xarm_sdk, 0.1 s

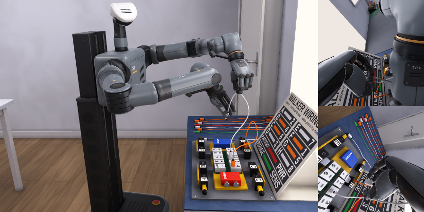R 560 -166 209, 55 -16 -82, 1 98 -19, 31, tips 16 23 124, 26 71 124, 6 70 125, -15 70 121. L 608 -162 297, 0 0 -100, -53 85 0, 0, tips 17 -38 107, 24 -50 109, 6 -45 63, -14 -43 56. Base. Camera 609 -1358 623, -26 92 -30, 97 26 -5
right.set_servo_cartesian([559.7, -165.7, 208.8, -167.2, 32.5, -173.7])
right.set_gripper_position(278)
right.move_thumb(16.4, 22.7, 123.7)
right.move_index(25.7, 70.8, 124.4)
right.move_middle(5.6, 70.4, 124.7)
right.move_ring(-14.7, 70.5, 120.8)
left.set_servo_cartesian([608.2, -161.5, 297.3, -180.0, -0.1, -148.2])
left.set_gripper_position(0)
left.move_thumb(17.4, -38.2, 107.5)
left.move_index(24.2, -50.0, 108.8)
left.move_middle(5.6, -45.0, 63.4)
left.move_ring(-13.6, -43.2, 56.1)
base.move(0.0, 0.0, 0.0)

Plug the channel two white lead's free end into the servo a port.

right.set_servo_cartesian([561.1, -166.6, 206.6, -167.2, 32.6, -173.7])
right.move_thumb(16.5, 22.6, 123.7)
right.move_index(25.6, 70.9, 124.4)
right.move_middle(5.6, 70.8, 124.8)
right.move_ring(-14.5, 70.6, 120.8)
left.set_servo_cartesian([608.2, -161.4, 297.2, -180.0, -0.1, -148.2])
left.set_gripper_position(3)
left.move_thumb(18.8, -48.5, 102.4)
left.move_index(23.2, -40.0, 101.9)
left.move_middle(5.6, -45.1, 63.4)
left.move_ring(-13.4, -43.3, 56.1)
